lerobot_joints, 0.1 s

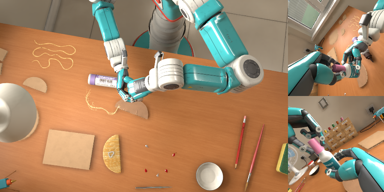R joints 53 -4 -74 78 -143 5 -85, 313 241 864, -34 94 0, 94 34 0, 21, tips 10 15 83, 15 45 83, 4 45 83, -6 26 44, -14 26 39. L joints -1 84 30 127 90 -73 10, 310 239 916, 0 0 -100, -91 42 0, 8, tips 10 -18 82, 10 -42 82, 4 -29 44, -6 -27 40, -14 -26 36. Torso joints 249. Camera 398 400 1701, -12 -17 -98, -82 57 0
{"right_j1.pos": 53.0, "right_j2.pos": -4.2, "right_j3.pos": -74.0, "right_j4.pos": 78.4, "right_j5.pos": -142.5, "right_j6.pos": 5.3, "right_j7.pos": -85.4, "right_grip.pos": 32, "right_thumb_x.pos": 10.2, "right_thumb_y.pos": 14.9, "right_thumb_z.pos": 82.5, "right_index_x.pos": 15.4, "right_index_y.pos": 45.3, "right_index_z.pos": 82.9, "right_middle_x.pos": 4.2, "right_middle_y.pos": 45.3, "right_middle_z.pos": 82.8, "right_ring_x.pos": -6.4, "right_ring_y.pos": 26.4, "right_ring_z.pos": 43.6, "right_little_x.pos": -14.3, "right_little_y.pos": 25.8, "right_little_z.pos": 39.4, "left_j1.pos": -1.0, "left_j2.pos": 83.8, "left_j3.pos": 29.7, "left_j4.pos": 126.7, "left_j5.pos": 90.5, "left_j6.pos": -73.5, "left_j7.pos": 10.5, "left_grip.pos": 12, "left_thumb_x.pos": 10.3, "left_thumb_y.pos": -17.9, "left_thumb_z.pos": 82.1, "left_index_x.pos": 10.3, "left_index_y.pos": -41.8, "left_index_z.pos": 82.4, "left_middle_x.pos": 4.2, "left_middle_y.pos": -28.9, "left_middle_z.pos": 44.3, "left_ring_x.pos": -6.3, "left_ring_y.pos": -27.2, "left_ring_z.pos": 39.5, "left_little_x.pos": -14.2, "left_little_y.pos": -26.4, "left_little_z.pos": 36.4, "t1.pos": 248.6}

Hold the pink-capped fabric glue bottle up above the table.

{"right_j1.pos": 53.0, "right_j2.pos": -4.2, "right_j3.pos": -74.0, "right_j4.pos": 78.4, "right_j5.pos": -142.5, "right_j6.pos": 5.3, "right_j7.pos": -85.4, "right_grip.pos": 5, "right_thumb_x.pos": 10.2, "right_thumb_y.pos": 19.1, "right_thumb_z.pos": 82.5, "right_index_x.pos": 15.4, "right_index_y.pos": 39.4, "right_index_z.pos": 82.9, "right_middle_x.pos": 4.2, "right_middle_y.pos": 41.0, "right_middle_z.pos": 82.8, "right_ring_x.pos": -6.4, "right_ring_y.pos": 26.4, "right_ring_z.pos": 43.7, "right_little_x.pos": -14.2, "right_little_y.pos": 25.8, "right_little_z.pos": 38.9, "left_j1.pos": -1.0, "left_j2.pos": 83.8, "left_j3.pos": 29.7, "left_j4.pos": 126.7, "left_j5.pos": 90.5, "left_j6.pos": -73.5, "left_j7.pos": 10.5, "left_grip.pos": 0, "left_thumb_x.pos": 11.2, "left_thumb_y.pos": -24.8, "left_thumb_z.pos": 79.8, "left_index_x.pos": 11.1, "left_index_y.pos": -35.9, "left_index_z.pos": 80.7, "left_middle_x.pos": 4.2, "left_middle_y.pos": -29.0, "left_middle_z.pos": 44.3, "left_ring_x.pos": -6.4, "left_ring_y.pos": -26.8, "left_ring_z.pos": 39.7, "left_little_x.pos": -14.0, "left_little_y.pos": -26.4, "left_little_z.pos": 36.5, "t1.pos": 248.6}
